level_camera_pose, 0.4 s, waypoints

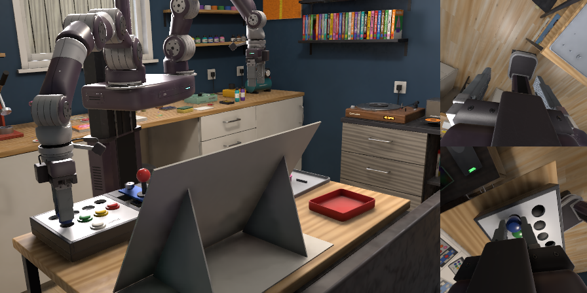R -351 365 871, 0 100 -1, -55 1 84, 32. L 131 176 1623, 0 100 0, -39 0 -92, 94. Base. Camera 1263, -1 25 97, 100 3 0
R412591468500600499445501584032 L533544656500600500461500408094 B500500500

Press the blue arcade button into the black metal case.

R412592468500600499445501584022
